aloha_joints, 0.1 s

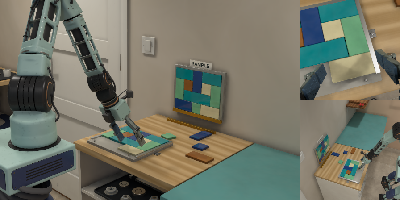R joints -41 31 -33 139 -15 -11 -149, 464 26 60, 45 -11 -89, -2 -99 12, 104. Torso joints 377. Base. Camera -573 -982 640, 72 63 -28, 66 -75 2
[-0.710, 0.544, -0.568, 2.420, -0.270, -0.185, -2.599, 0.76, 0.377, 0.000, 0.000, 0.000]

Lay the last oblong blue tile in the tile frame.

[-0.652, 0.557, -0.540, 2.379, -0.300, -0.188, -2.593, 0.47, 0.377, 0.000, 0.000, 0.000]
